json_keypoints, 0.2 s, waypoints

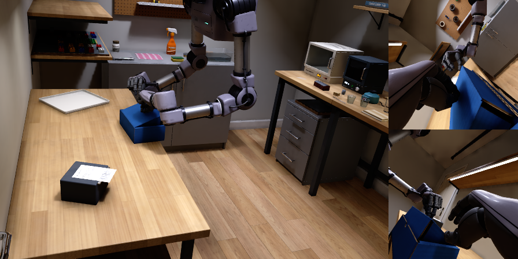R 303 -137 944, 22 82 -52, 30 45 84, 23, tips 15 28 124, 22 66 125, 5 66 125, -11 41 65, -27 38 59. L 310 25 931, 26 -48 -84, 4 87 -49, 0, tips 14 -47 122, 21 -52 126, 5 -49 125, -12 -43 56, -28 -40 51. Base. Camera 652 1407 1485, -36 -84 -40, -93 34 11
{"right": {"points": [276.7, -235.4, 1006.5, 296.8, -146.5, 925.5, 309.6, -126.8, 961.9], "thumb": [15.4, 27.8, 124.1], "index": [22.2, 66.1, 125.0], "middle": [5.0, 66.3, 125.2], "ring": [-11.4, 40.5, 64.9], "little": [-27.2, 38.2, 58.5]}, "left": {"points": [279.2, 83.0, 1031.7, 310.2, 33.8, 926.3, 309.5, 16.4, 936.1], "thumb": [14.1, -46.7, 121.9], "index": [20.8, -52.2, 125.6], "middle": [5.0, -49.2, 124.6], "ring": [-11.7, -42.7, 56.3], "little": [-27.8, -40.3, 51.1]}, "base": [0.0, 0.0, 0.000]}

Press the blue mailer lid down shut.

{"right": {"points": [272.9, -231.6, 1006.5, 292.6, -144.7, 922.6, 306.1, -122.3, 962.5], "thumb": [15.4, 24.8, 124.1], "index": [22.2, 69.1, 125.0], "middle": [5.0, 69.3, 125.2], "ring": [-11.6, 40.7, 65.3], "little": [-27.4, 37.9, 59.7]}, "left": {"points": [278.2, 82.6, 1030.7, 309.1, 33.7, 925.1, 308.4, 16.3, 934.8], "thumb": [19.0, -69.8, 110.8], "index": [19.9, -35.3, 118.6], "middle": [5.0, -36.3, 117.5], "ring": [-11.6, -42.7, 56.2], "little": [-27.6, -40.4, 50.7]}, "base": [-0.1, 0.0, 0.000]}
